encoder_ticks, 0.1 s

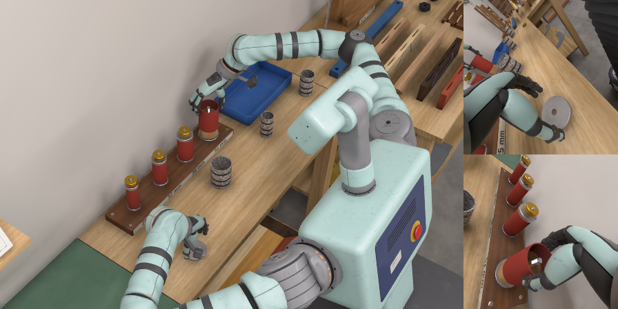R joints 92 72 -71 92 119 -60 1, 619 -200 123, 1 -1 -100, 61 79 0, 49, tips 12 9 104, 18 71 105, 3 71 105. L joints 59 72 -49 128 105 -63 -1, 419 132 36, 1 -1 -100, -13 99 -1, 69, tips 12 1 104, 18 -80 106, 3 -80 106. Torso joints 132. Base. Camera -167 884 1350, 38 -58 -72, -82 -57 3
3100,2868,1239,3096,3407,1369,2059,49,12,9,104,18,71,105,3,71,105,2721,2864,1494,3509,3243,1327,2032,69,12,1,104,18,-80,106,3,-80,106,132,0,0,2048

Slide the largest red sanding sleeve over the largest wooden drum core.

3074,2860,1237,3097,3381,1396,2048,34,12,17,104,18,65,105,3,68,105,2722,2864,1494,3510,3242,1326,2032,69,12,1,104,17,-80,105,3,-80,106,132,0,0,2048
